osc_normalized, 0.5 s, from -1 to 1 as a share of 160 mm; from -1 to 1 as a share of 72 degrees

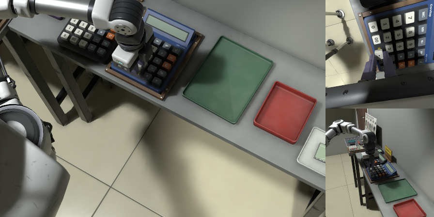R 593 -4 69, -1 -1 -100, 100 10 -1, 16. Camera 162 -487 1278, 28 28 -92, 59 -81 -6

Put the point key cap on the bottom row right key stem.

[-0.005, -0.001, -0.116, 0.007, 0.000, 0.001, 1.00]
